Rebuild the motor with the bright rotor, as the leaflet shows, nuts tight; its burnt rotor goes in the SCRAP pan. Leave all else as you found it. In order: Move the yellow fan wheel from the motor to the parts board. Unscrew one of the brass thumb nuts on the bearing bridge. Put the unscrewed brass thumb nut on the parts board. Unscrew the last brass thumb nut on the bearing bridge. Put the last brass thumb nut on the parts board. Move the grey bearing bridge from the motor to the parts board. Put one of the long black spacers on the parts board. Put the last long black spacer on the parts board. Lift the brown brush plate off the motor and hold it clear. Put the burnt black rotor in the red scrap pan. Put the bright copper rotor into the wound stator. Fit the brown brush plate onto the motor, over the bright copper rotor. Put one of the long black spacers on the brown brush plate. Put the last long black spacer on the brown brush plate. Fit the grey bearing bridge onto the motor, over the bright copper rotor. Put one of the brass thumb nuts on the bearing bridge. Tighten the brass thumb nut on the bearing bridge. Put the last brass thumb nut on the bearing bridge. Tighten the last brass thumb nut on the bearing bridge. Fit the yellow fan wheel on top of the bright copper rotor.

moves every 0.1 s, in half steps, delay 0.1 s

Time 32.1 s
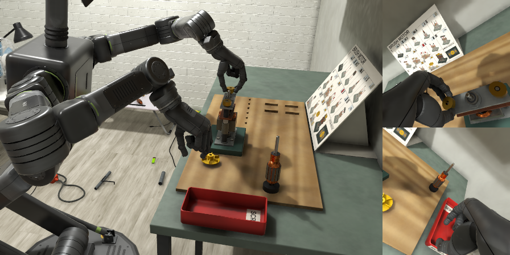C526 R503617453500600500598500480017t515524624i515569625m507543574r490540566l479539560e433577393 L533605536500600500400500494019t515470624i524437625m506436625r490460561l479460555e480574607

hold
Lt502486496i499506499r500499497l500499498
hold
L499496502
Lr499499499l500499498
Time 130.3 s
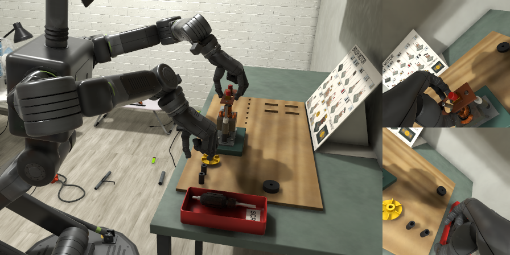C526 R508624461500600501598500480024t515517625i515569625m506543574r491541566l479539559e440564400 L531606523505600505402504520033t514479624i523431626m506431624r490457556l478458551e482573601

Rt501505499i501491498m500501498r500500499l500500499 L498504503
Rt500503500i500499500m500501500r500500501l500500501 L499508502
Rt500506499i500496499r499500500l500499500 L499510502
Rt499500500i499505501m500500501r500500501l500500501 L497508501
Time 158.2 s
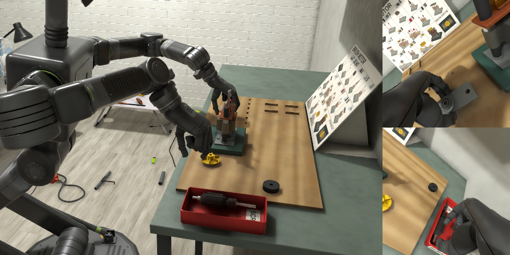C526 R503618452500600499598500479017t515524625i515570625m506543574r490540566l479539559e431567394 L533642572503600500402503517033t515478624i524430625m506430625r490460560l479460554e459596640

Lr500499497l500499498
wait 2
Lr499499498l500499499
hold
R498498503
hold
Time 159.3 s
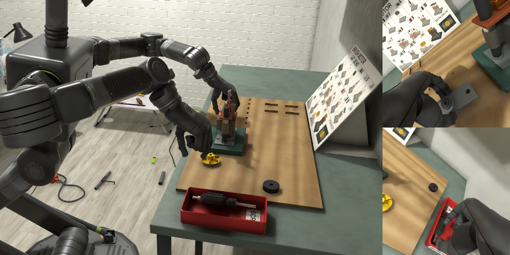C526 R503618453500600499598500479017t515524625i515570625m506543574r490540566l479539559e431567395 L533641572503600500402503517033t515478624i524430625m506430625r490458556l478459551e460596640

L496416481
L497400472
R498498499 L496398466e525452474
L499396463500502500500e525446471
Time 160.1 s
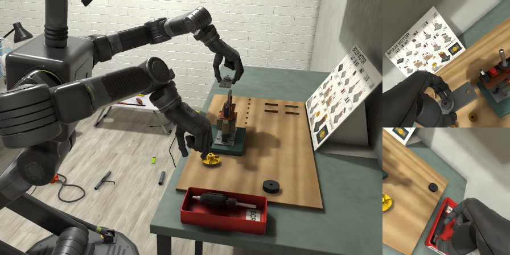C526 R503618453500600499598500479017t515524625i515570625m506543574r490540566l479539559e431567395 L533604560503600500402503518033t515478624i524430625m506430625r490458556l478459551e468579630

L494456409500502500500
L495476397e536468423
L496490396498502499500
L494504406
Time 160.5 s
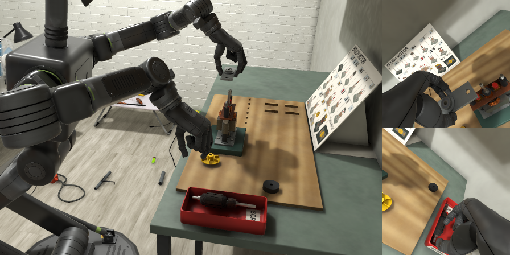C526 R504618453500600499598500479017t515524625i515570625m506543574r490540566l479539559e431567395 L532594541502600500402502519033t515478624i524430625m506430625r490458556l478459551e476571615

L495516422500502500500
L497526452
L497528483
L497518501t501477494m500511497r500499500
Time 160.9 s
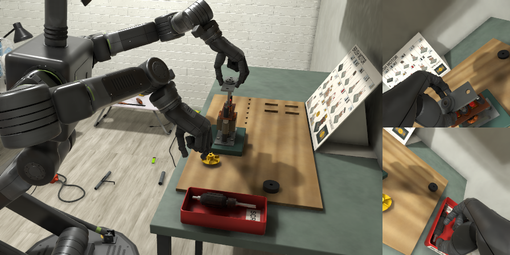C526 R503618452500600500598500479017t515524625i515570625m506543574r490540566l479539559e431567395 L531597524502600500402502520032t515478624i524430625m506430625r490458556l478459551e481571602

hold
hold
hold
hold
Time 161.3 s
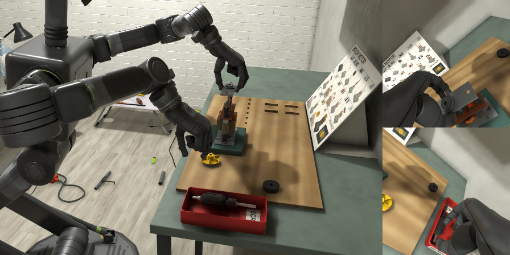C526 R503618453500600499598500479017t515524625i515570625m506543574r490540566l479539559e431567395 L531600524503600500402503520033t514478624i524431625m506430626r490457556l478459551e481572602

hold
L497498505
L498498506
hold
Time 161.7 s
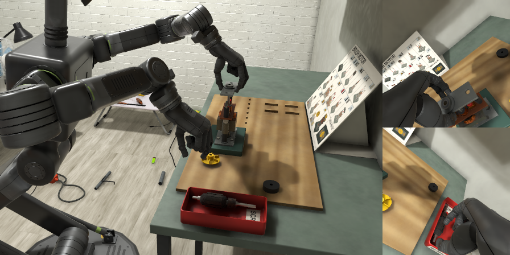C526 R503618453500600500598500479017t515524625i515570625m506543574r490540566l479539559e431567395 L531600524503600500402503520033t514478624i524431625m506430626r490457556l478459551e481572602

hold
hold
L497498501501498498500
L497500501501496498500
L496502499501496498500
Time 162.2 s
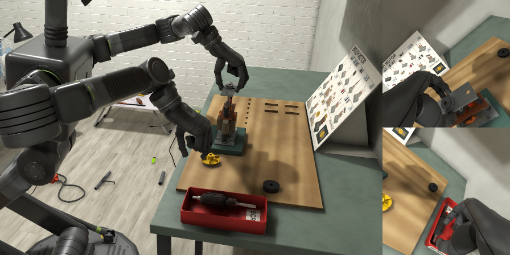C526 R503618453500600499598500479017t515524625i515570625m506543574r490540566l479539559e431567395 L531600524503600500402503519033t514478624i524431625m506430626r490457556l478459551e481572602

L497506501
L496508502
L498508503
L498508503
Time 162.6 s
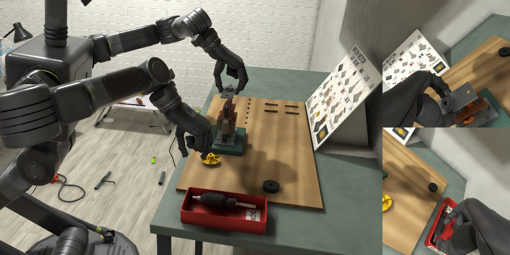C526 R503618453500600499598500479017t515524625i515570625m506543574r490540566l479539559e431567395 L531602524504600501402503518033t514478624i524431625m506430626r490457556l478459551e481573602

L499510502
L499510502
L498508503
L496508502
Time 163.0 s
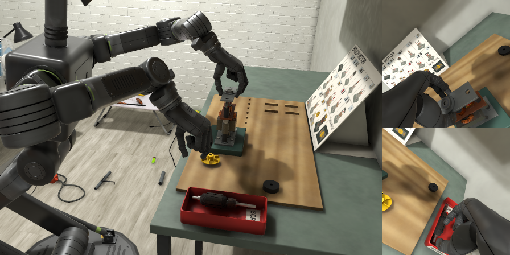C526 R504618453500600499598500479017t515524625i515570625m506543574r490540566l479539559e431567395 L531605524504600501402503518033t514478624i524431625m506430626r490457556l478459551e481575602

hold
hold
hold
L499500502
L499504502
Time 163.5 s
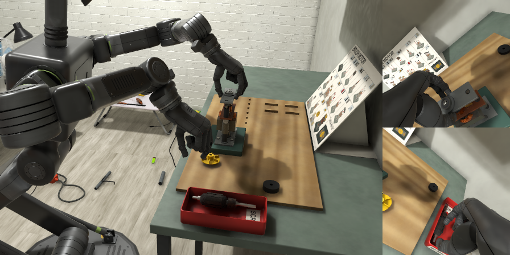C526 R503618453500600499598500479017t515524625i515570625m506543574r490540566l479539559e431567395 L531605524504600501402503518033t514478624i524431625m506430626r490457556l478459551e481575602

L498508503e499500504
L498508503
L498508503
L497508501
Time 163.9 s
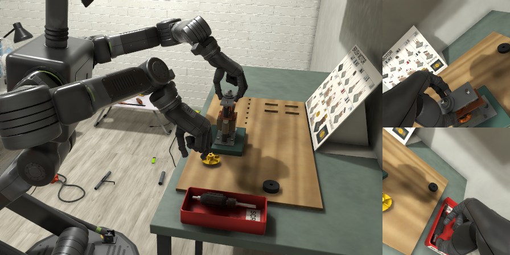C526 R504618453500600499598500479017t515524625i515570625m506543574r490540566l479539559e431567395 L531608524504600501402503518033t514478624i524431625m506430626r490457556l478459551e481576603

L496510502t503477494m500512496
L499508502
hold
hold
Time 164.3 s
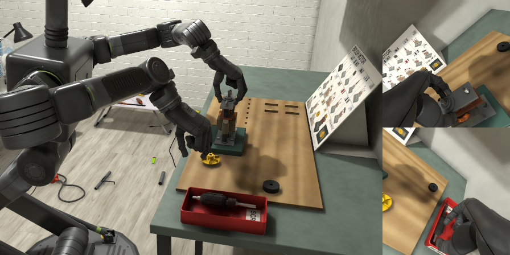C526 R503618453500600499598500479017t515524625i515570625m506543574r490540566l479539559e431567395 L531610524504600501402503518032t515478624i524431625m507430626r490457556l478459551e482577603

hold
L498500503t501485496i499508498m499508497
Lt500496500i500502500m500502500
Lt500501500i500499500m500499500
Lt500501500i500498500m500498500
Lt500501500i500498500m500498500
Lt500502500i500498500m500498500
Lt500506500i500494500m500493500r500501502l500501502
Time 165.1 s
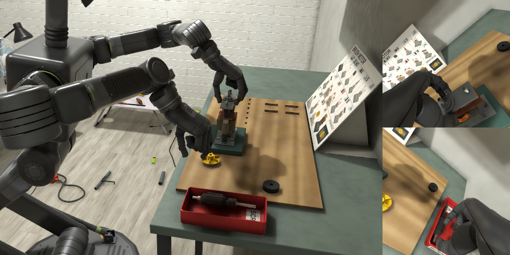C526 R504618453500600499598500479017t515524625i515570625m506543574r490540566l479539559e431567395 L531610524503600501402503518038t515481624i524428625m507428626r490457556l478459551e482577603

L497496501i500493500m500493500r500501504l500501504
Lr500501503l500501503
Lt500501500r500501506l501502503
Ll501502503
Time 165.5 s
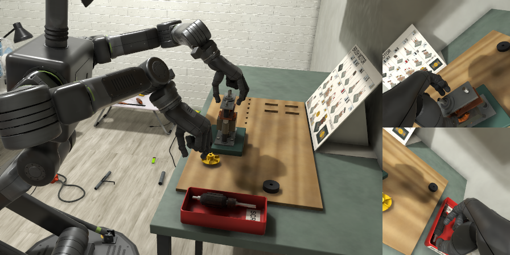C526 R503618453500600499598500479017t515524625i515570625m506543574r490540566l479539559e431567395 L531610524504600501402503518050t515486624i524421625m507421626r490459560l478460555e482577603

Lr500501505l501501503
L498494503r500500502
L498480503r500500502l500500502
L499462502
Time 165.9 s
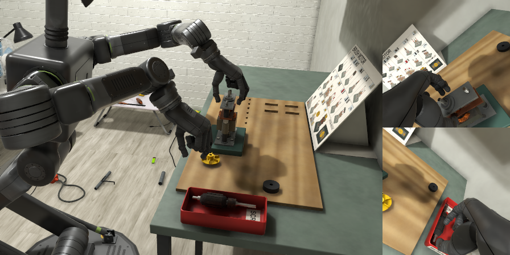C526 R503618453500600499598500479017t515524625i515570625m506543574r490540566l479539559e431567395 L531609524504600501402503518050t515486624i524421625m507421626r490460565l479461558e482577603

L499440502
L497432515t500496500i500504500m500505500
L497442547t500495500i500505500m500506500e484476530
Re497494501 L497464580499500502500t500495500i500505500m500506500e473486557
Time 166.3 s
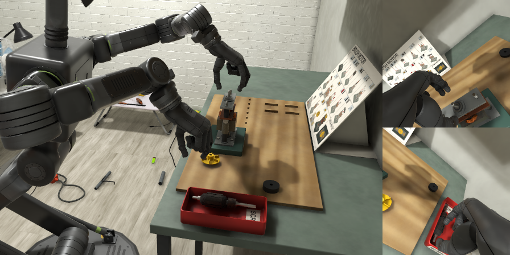C526 R503618452500600500598500479017t515524625i515570625m506543574r490540566l479539559e431567395 L531598526504600501402503518046t515484624i524423625m507423626r490460566l478462559e481572602

L497490600498502503500t500499500i500501500m500501500
L497514600t501493499i500503500m499504499r500500499l501499500
L498548588501502503500t500498500i500502500m500501500r500501500
L497568568t501493499i500504499m500504499r500500499
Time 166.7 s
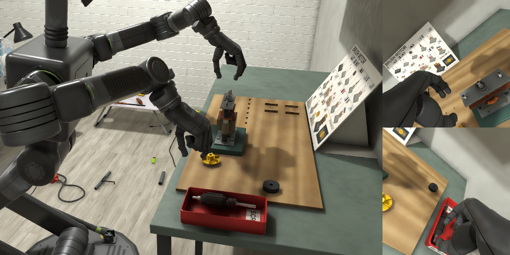C526 R503618453500600499598500479017t515524625i515570625m506543574r490540566l479539559e431566395 L531598546502600500402502519036t515479624i524427625m506428625r490460566l479461559e475573617

L497588551t500501500i500501500m500499500r500500501
L499596538i500499500
L499600533499500502500e480548533
L499594530i500499500e480540530
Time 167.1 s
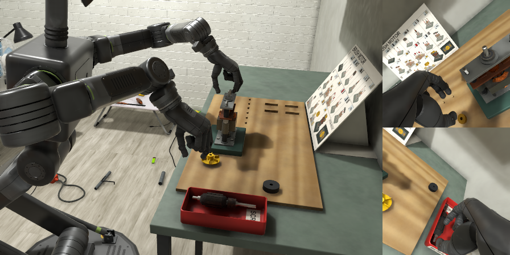C526 R503618453500600499598500479017t515524625i515570625m506543574r490540566l479539559e431566395 L531617556501600500402501520035t515478624i524428625m506428625r490460566l479461559e470584628

L497590529e480538525
L498578525500500500500
L497556519r500500499
R497498501 L497534512
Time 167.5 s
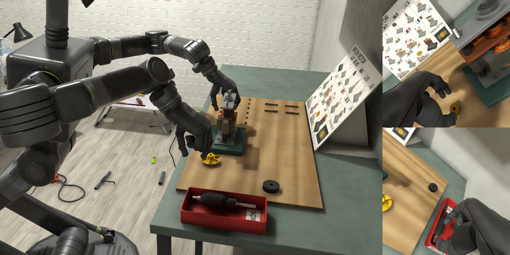C526 R503617453500600499598500479017t515524625i515570625m506543574r490540566l479539559e431567395 L531635561500600500402500520036t515478624i524428625m506428625r490460567l479461559e466592634

L498514506
hold
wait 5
L498498499
hold
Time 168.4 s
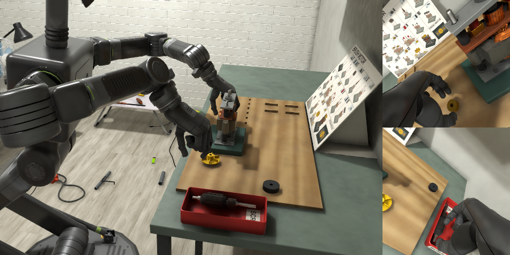C526 R503618453500600499598500479017t515524625i515570625m506543574r490540566l479539559e431567395 L531638562500600500402501520036t515479624i524428625m506428625r490460566l479461559e465594635

hold
L501510506502502501500
L503520507
L501524506
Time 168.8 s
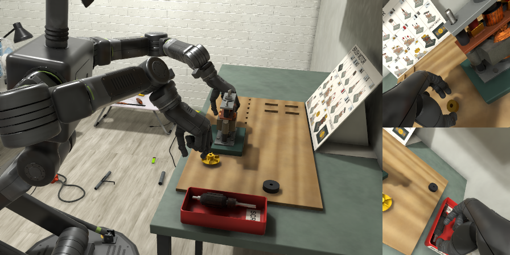C526 R503617453500600499598500479017t515524625i515570625m506543574r490540566l479539559e431567395 L531639563500600500402500520036t515479624i524428625m506428625r490460566l479461559e465595635

L499522502
L497512501
hold
hold
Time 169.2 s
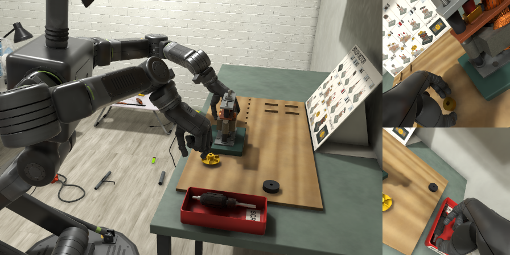C526 R503618453500600499598500479017t515524625i515570625m506543574r490540566l479539559e431567395 L532644563500600501402500520036t515479624i524428625m506428625r490460566l479461559e464597635

L499498502t500498500i500502500m500503500
Lt500496500i500505500m500505500
hold
Lt500497500i500505500m500505500
Lt500497500i500505500m500505500
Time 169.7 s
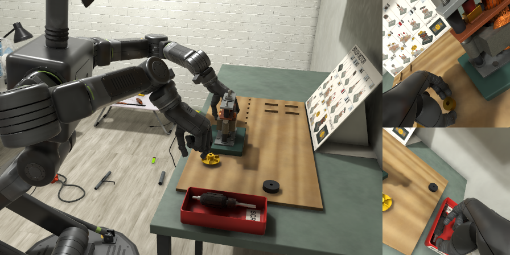C526 R503617453500600499598500479017t515524625i515570625m506543574r490540566l479539559e431567395 L532644563500600501402500520029t515475624i524432625m506432625r490460566l479461559e464597635

Lt500497500i500505500m500505500
Lt500497500i500505500m500505500
Lt500501500i500505500m500501500
Lt500498500i500501500m500501500
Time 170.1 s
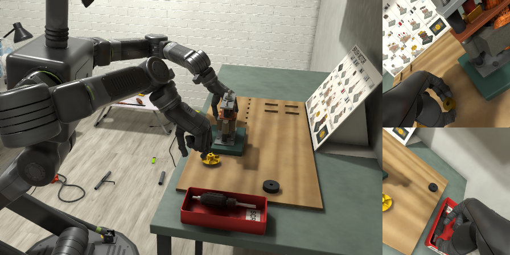C526 R503618453500600499598500479017t515524625i515570625m506543574r490540566l479539559e431567395 L532644563500600501402500520022t515473624i524437625m506437626r490460566l479461559e464597635

Lt500492498i499502499m500503498r500500499l500500499
Lt501488497i499503498m500505498r500500497l500500497
Lt501491498i499503499m500504498
Lt501491498i499504499r500500497l501500497
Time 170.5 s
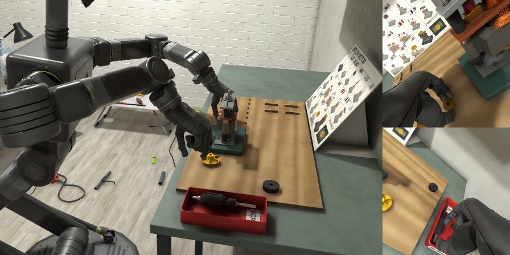C526 R503618453500600499598500479017t515524625i515570625m506543574r490540566l479539559e431567395 L532644563500600501402500520020t515472624i524438625m506438625r490460564l479461557e464597635

Lr500500497l501499498
Lm500505498l501499498
Lt500491498r500500497l500500498
hold
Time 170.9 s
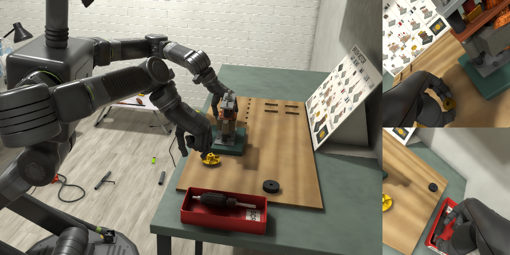C526 R503618453500600499598500479017t515524625i515570625m506543574r490540566l479539559e431567395 L532644563500600501402500520020t515472624i523438625m506438625r490460560l479460554e464597635

L497494501r500499497l500500498
L497480501
L499460497
L498432489500502500500r500499498l500499499
L497408479500504500500e515456486
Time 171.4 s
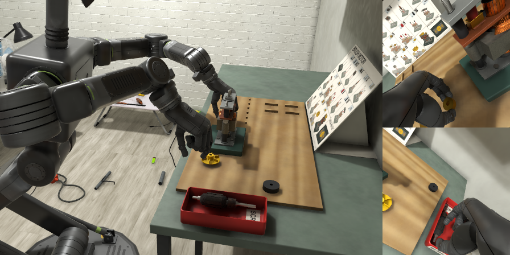C526 R503618453500600499598500479017t515524625i515570625m506543574r490540566l479539559e431567395 L532640563500600500402500520020t515472624i523438625m506438625r490459558l479460552e465595635

L496396471500504500500e517448478
L496390466500504500500t501490497i500505498r499499499l500499499e522446471
L498390464500506500500t501488497m499506498e522448467
L497392462499506502500t501487497i499506498r499498499e523450462
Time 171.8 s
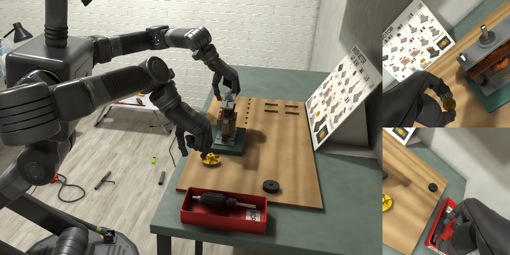C526 R503617453500600499598500479017t515524625i515570625m506543574r490540566l479539559e431566395 L531619557500600500403500523019t515472624i524438625m507438625r490458556l478459551e468585631

L495394451500508500500t501487497m500507498r500499500e524446454
L494410438500510500500
L494436416500512500500i499507498
L494464399500514500500
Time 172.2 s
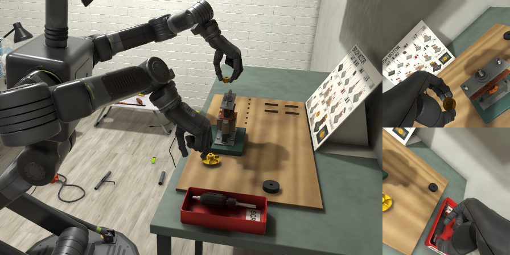C526 R503618453500600499598500479017t515524625i515570625m506543574r490540566l479539559e431566395 L531598546500600500404500529019t515472624i524438625m506438625r490457556l478458551e473575621

L492486391500516500500
L492496388500516500500e528488420
L493510401499514497500e522494428
L492522415499512497500e518504437
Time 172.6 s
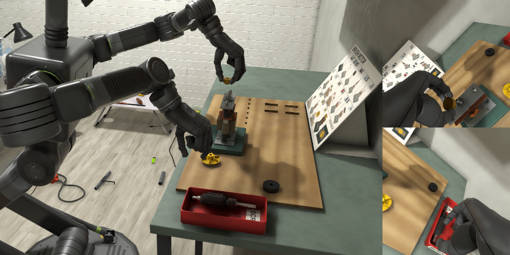C526 R504618452500600499598500479017t515524625i515570625m506543574r490540566l479539559e431566395 L529594524499600501408499539019t515472624i524438625m507438625r490457556l478458551e480571604

L495530451498508499500e512514465
L497534483
L499522502
hold
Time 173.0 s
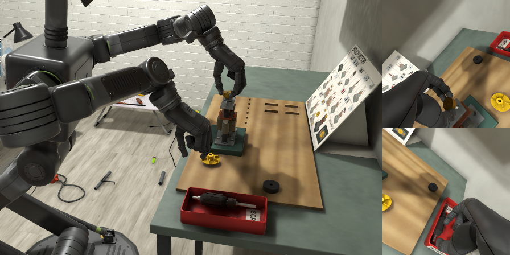C526 R503618452500600500598500479017t515524625i515570625m506543574r490540566l479539559e431566395 L528600511500600501411500545019t515472624i524438625m507438625r490457556l478458551e483573595

hold
hold
L497498501
L498500503
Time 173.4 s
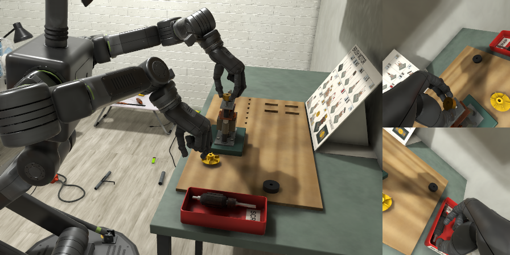C526 R503618453500600499598500479017t515524625i515570625m506543574r490540566l479539559e431566395 L528601511500600500411500545019t515472624i524438625m507438625r490457556l478458551e483573596

L499504504
L499508504
L498508503
L496508502
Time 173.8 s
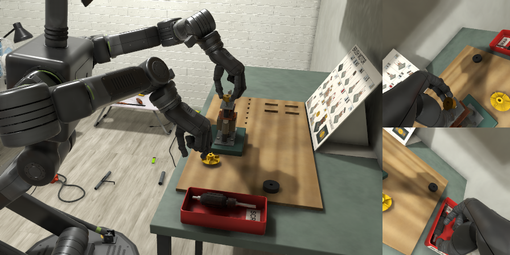C526 R503618453500600499598500479017t515524625i515570625m506543574r490540566l479539559e431566395 L529603512500600500411500545019t515472624i524438625m507438625r490457556l478458551e483574596

L497508501
L497508501
hold
hold
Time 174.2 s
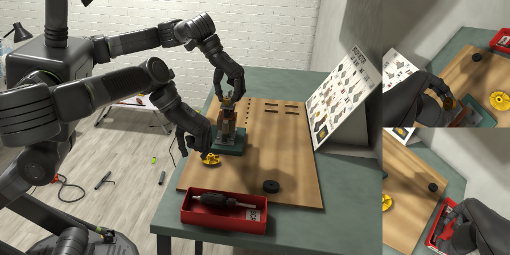C526 R503618453500600499598500479017t515524625i515570625m506543574r490540566l479539559e431566395 L528605512500600501411500545019t515472624i524438625m507438626r490457556l478458551e483575596

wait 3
L498498503
hold
hold
Lt501493498i499503499m500504498
Lt500501500i500501500m500501500
Li500499500m500499500
Lt500501500i500498500m500498500
Lt500502500i500498500m500498500
Lt500503500i500497500m500497500
Lt500503500i500497500m500497500
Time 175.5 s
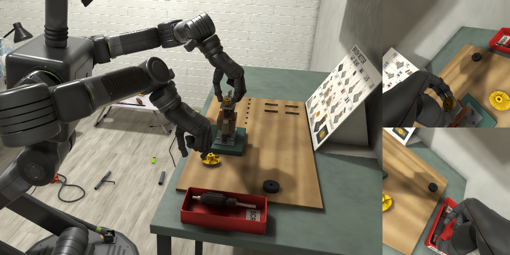C526 R503618453500600499598500479017t515524625i515570625m506543574r490540566l479539559e431566395 L528605512500600500411500545024t515474624i524435625m507435626r490457556l478458551e483575597

Lt500501500i500497500m500496500r500501501l500501501
L496498502r500501502
Li500498500r500502506l501502505
L486498495r500501504l501501503
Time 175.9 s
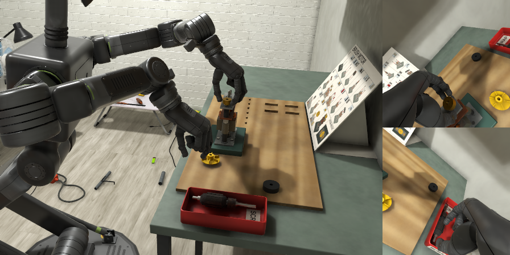C526 R503618453500600499598500479017t515524625i515570625m506543574r490540566l479539559e431566395 L528605512500600500411500545029t515476624i524432625m507431626r490458557l478459552e483575597

L468498483l501501506
L476496474r500502503
L511498473r500502503l500501504
L539498500m499504498r500501503
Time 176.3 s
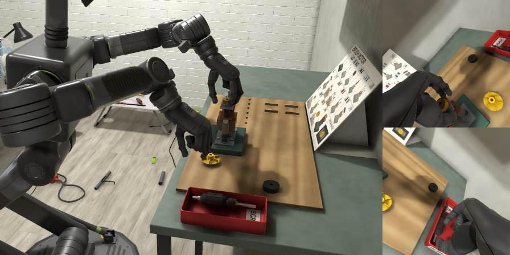C526 R503618453500600499598500479017t515524625i515570625m506543574r490540566l479539559e431566395 L526605507500600500411500545030t515476624i524431625m507430626r490461563l479461559e484575593

L545498548m500501499e497504522
L523498569r500499501e491504549
L489498563t493496499r500499501e487502554
L459498514r500499501
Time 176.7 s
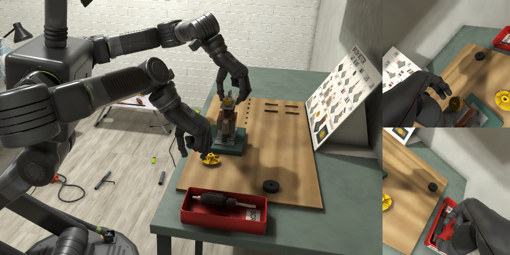C526 R503618453500600500598500479017t515524625i515570625m506543574r490540566l479539559e431566395 L531605516500600500411500545032t517478624i524431625m507431625r490460565l478461559e483576598

L450498456t499498500
L471498432t500500501i500501500r500500501
L505498443i500507499
L532496488i499502500
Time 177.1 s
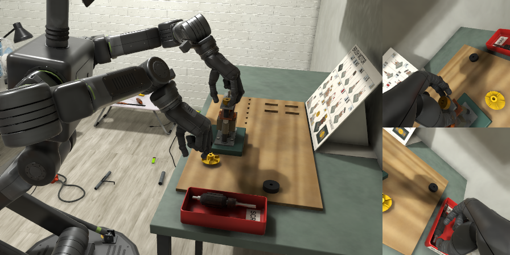C526 R503618452500600500598500479017t515524625i515570625m506543574r490540566l479539559e430566395 L526605507500600501411500545031t514476625i524431625m507430625r490460566l478461559e484575593

L545498548
L524500572
L489500563t495496499e487504554
L459500511e494492520
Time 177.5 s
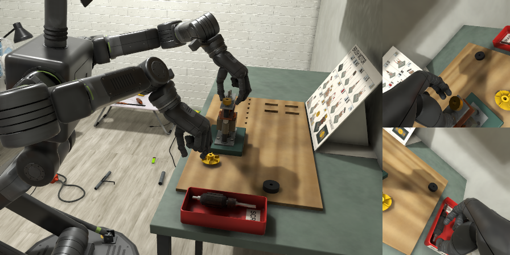C526 R503617453500600499598500479017t515524625i515570625m506543574r490540566l479539559e431566395 L530605517500600500411500545031t515477625i523431626m507431625r490460566l478461559e482577601

L450496452e505486472
L472496430
L505498443i501507499
L533498491
